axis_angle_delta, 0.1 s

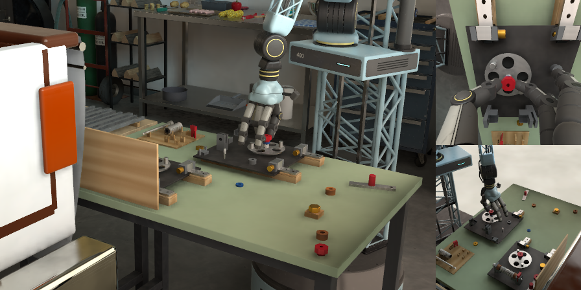R 513 151 83, -1 0 -100, 96 29 0, 23, tips 0 -24 175, 30 96 176, 0 22 177, -30 95 176. Base. Camera 1804 1549 674, -59 -75 -32, -79 61 2

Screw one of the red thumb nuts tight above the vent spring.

position: 0.0 0.0 0.1; rotation: 0.00 0.00 -1.00 26.5; gripper: 0.8; thumb: 0.0 2.2 -0.9; index: 0.0 0.0 0.0; middle: 0.0 -3.2 -1.4; ring: 0.0 0.0 0.0
